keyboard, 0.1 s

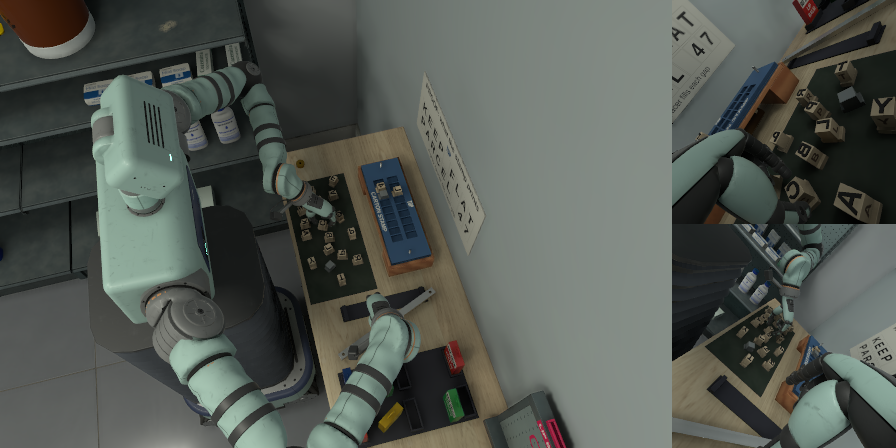R 36 1143 356, 0 100 0, -16 0 99, 60, tips 13 -11 103, 13 88 104, 5 36 63. L -90 1290 665, 0 100 0, -98 0 18, 16, tips 13 -19 104, 13 -60 105, 5 -36 62. Base. Camera 1321, -4 89 45, 100 4 0

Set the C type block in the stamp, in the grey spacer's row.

L> f2 x7 thumb 0 -1 0 index 0 1 0
